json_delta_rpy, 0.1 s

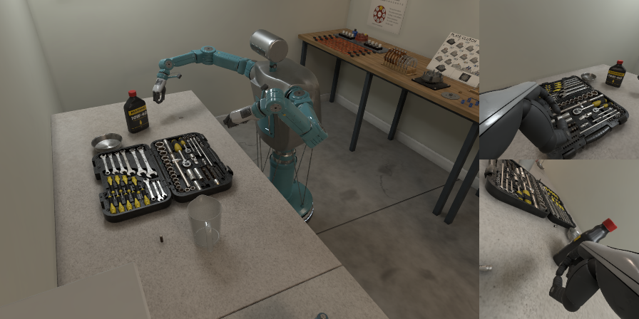R 653 -341 939, 7 2 -100, 75 66 6, 0, tips 17 38 106, 19 54 108, 7 44 69. L 519 390 1139, -5 -61 -79, -100 9 0, 5, tips 18 -32 107, 18 -61 108, 6 -44 74. Base. Camera 1024 1474 1807, -36 -74 -57, -90 43 1

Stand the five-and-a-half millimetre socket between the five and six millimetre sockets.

{"right": {"position": {"x": 5.5, "y": 3.1, "z": -1.3}, "rotation": {"roll": -1.8, "pitch": -2.2, "yaw": 2.2}, "grip": 0.12, "thumb": {"thumb_x": 0.0, "thumb_y": -0.5, "thumb_z": 0.9}}}
